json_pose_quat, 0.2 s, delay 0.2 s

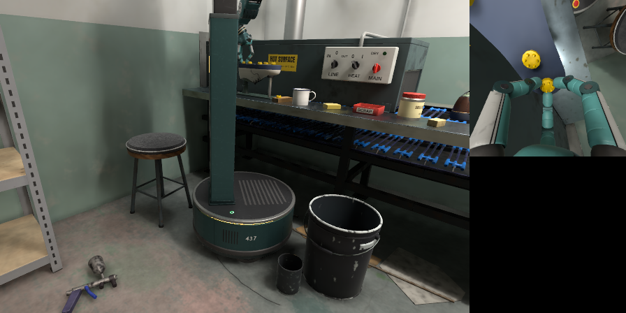R 43 509 881, 0 1 -100, -96 27 0, 21, tips 0 -20 151, 17 10 150, -15 9 150. Base. Camera -197 -1219 910, 11 93 -35, 99 -11 3
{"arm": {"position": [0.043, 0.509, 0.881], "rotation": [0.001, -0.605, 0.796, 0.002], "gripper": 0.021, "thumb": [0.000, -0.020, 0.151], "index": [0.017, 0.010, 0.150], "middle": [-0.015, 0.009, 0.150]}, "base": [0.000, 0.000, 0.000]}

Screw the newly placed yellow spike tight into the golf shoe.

{"arm": {"position": [0.044, 0.508, 0.882], "rotation": [0.001, -0.554, 0.833, -0.002], "gripper": 0.007, "thumb": [0.000, -0.020, 0.150], "index": [0.016, 0.009, 0.150], "middle": [-0.014, 0.008, 0.150]}}
